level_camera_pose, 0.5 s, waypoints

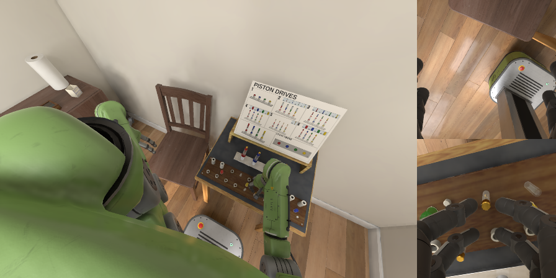R 251 785 207, 0 100 0, -77 0 63, 17, tips 19 -16 147, 18 17 147, -18 17 147, -18 -16 147. L -338 643 366, 0 100 0, 100 0 4, 126, tips 18 74 147, 18 -74 147, -18 -74 147, -18 74 147. Base. Camera 828, 0 84 55, 100 0 0
R563696302500600500423500563017t500500500i500500500m500500500r500500500 L415661341500600500600500504126t500500500i500500500m500500500r500500500 B500500500

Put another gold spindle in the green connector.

R563696302500600500423500563000t500510500i500491500m500489500r500511500
